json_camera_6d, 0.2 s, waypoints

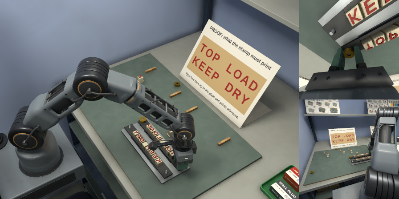R 113 226 1238, 1 72 69, -19 -68 71, 28. Base. Camera 1070, 0 -73 -69
{"arm": {"position": [0.113, 0.226, 1.238], "rotation": [-0.983, 0.134, -0.128, -0.185, -0.677, 0.713], "gripper": 0.028}, "base": [0.000, 0.000, 0.000]}

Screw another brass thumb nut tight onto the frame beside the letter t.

{"arm": {"position": [0.112, 0.225, 1.237], "rotation": [-0.983, 0.133, -0.129, -0.185, -0.677, 0.712], "gripper": 0.040}, "base": [0.000, 0.000, 0.000]}
